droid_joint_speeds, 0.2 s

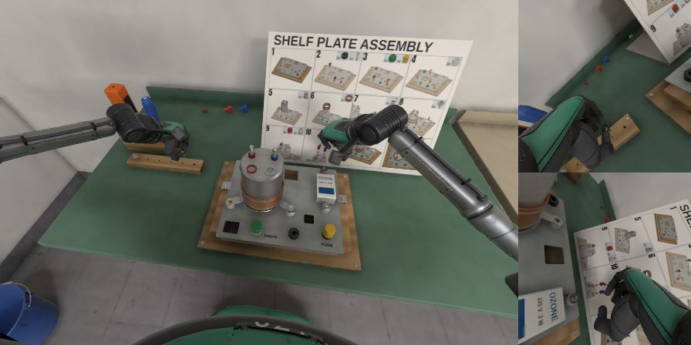R joints 42 35 -46 96 35 -63 -5, 569 -136 96, 20 -23 -95, 74 67 -1, 10, tips 18 29 107, 17 65 108, 6 44 74, -10 40 66, -22 39 59. L joints 68 69 -86 101 51 -42 43, 524 311 74, 0 0 -100, -100 9 0, 3, tips 18 -33 106, 19 -59 108, 6 -44 68, -10 -41 61, -21 -40 55. Torso joints 308. Base. Head 8 48. Camera 105 11 557, 61 9 -78, 14 -99 -1

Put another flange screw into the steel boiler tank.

[0.00, 0.00, 0.00, 0.00, 0.00, 0.00, 0.00, 0.89, 0.000, 0.000, 0.000, 0.000, 0.000, 0.000, 0.000, 0.000, 0.000, 0.000, 0.000, 0.000, 0.000, 0.000, 0.000, 0.07, -0.12, -0.03, 0.00, 0.43, 0.14, -0.82, 1.00, 0.000, 0.000, 0.000, 0.000, 0.000, 0.000, 0.000, 0.000, 0.000, 0.000, 0.000, 0.000, 0.000, 0.000, 0.000, 0.000, 0.000, 0.000, 0.00, 0.00, 0.00]
